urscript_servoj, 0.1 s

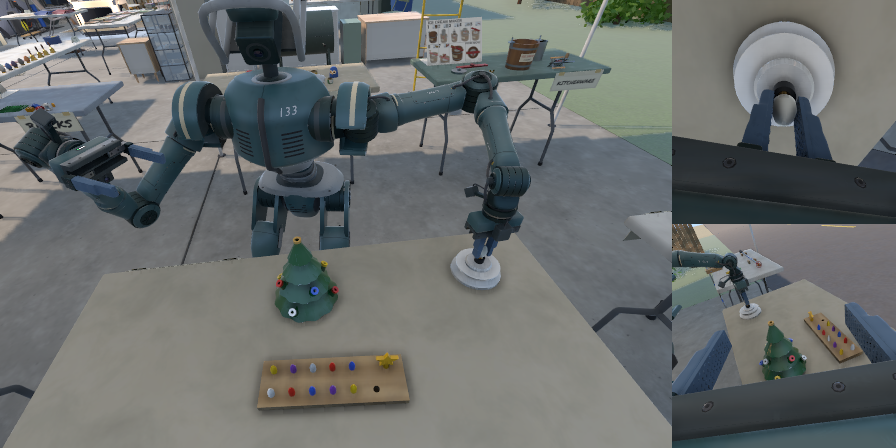R joints 39 29 8 116 -70 88 -25, 400 -155 370, 12 98 -14, 99 -12 3, 110. L joints 68 113 -84 111 -87 73 -163, 241 555 79, 0 0 -100, -33 94 0, 21. Torso joints 316. Base. Camera 830 295 659, -74 -14 -66, -15 99 -4
servoj([0.6773, 0.5091, 0.1353, 2.0281, -1.2262, 1.5351, -0.4422]) # right
rq_move(0) # right
servoj([1.1847, 1.9767, -1.4705, 1.9312, -1.5213, 1.2749, -2.8448]) # left
rq_move(207) # left
set_torso([0.316])
set_base([0.000, 0.000, 0.0000])

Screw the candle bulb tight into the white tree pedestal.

servoj([0.6790, 0.5086, 0.1337, 2.0277, -1.2270, 1.5349, -0.4409]) # right
servoj([1.1796, 1.9727, -1.4685, 1.9283, -1.5278, 1.2765, -2.8837]) # left
rq_move(225) # left
set_base([0.000, 0.000, 0.0001])
